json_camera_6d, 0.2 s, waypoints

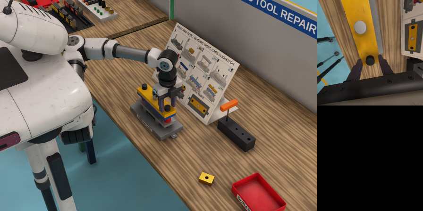R 35 3 1510, 1 75 67, 82 -39 42, 46. Base. Camera 1140, -1 -75 -66
{"arm": {"position": [0.035, 0.003, 1.510], "rotation": [-0.568, -0.542, 0.619, 0.823, -0.385, 0.418], "gripper": 0.046}, "base": [0.000, 0.000, 0.000]}

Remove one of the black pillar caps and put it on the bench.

{"arm": {"position": [0.035, 0.006, 1.513], "rotation": [-0.568, -0.542, 0.619, 0.823, -0.385, 0.418], "gripper": 0.046}, "base": [0.000, 0.000, 0.000]}
